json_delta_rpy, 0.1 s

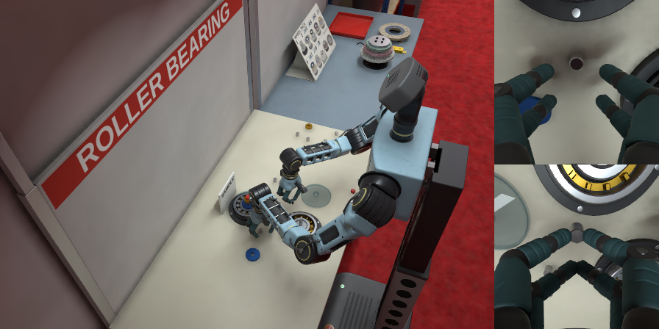R 411 -42 98, 1 0 -100, 47 88 0, 10, tips 19 -12 130, 19 14 130, -19 5 128, -19 -5 128. L 471 115 45, 0 0 -100, -72 -70 0, 43, tips 19 30 131, 19 -30 131, -19 -30 131, -19 30 131. Base. Camera 49 1047 1499, 31 -62 -72, -92 -40 -5

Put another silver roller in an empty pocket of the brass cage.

{"right": {"position": {"x": -6.1, "y": 2.5, "z": 1.8}, "rotation": {"roll": 0.0, "pitch": 0.0, "yaw": -4.1}, "grip": 0.00}}
